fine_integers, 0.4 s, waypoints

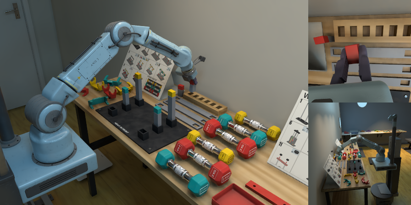R 796 -8 132, 53 8 -84, 18 -98 2, 19. Base. Camera -183 -962 745, 53 70 -47, 79 -61 -2
79642,-837,13203,-29732,-2816,-8714,1887,0,0,0

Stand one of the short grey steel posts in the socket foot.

66781,5030,17023,-28097,-8791,-6725,28,2,2,0
